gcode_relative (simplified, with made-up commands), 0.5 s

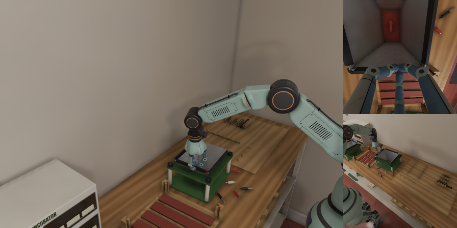R 574 144 984, -3 -11 -99, -90 44 -2, 6, tips 0 -10 145, 6 1 145, -14 7 146. Base. Camera 62 1037 1739, 53 -72 -44, -80 -60 2

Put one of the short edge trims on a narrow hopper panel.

G91 G1 X-0.1 Y0.7 Z-2.9 A-6.8 B-0.4 C0.0 S0.0
M100 (thumb) 0.0 -2.4 1.1
M100 (index) 3.5 2.4 1.9
M100 (middle) -3.3 1.6 1.8
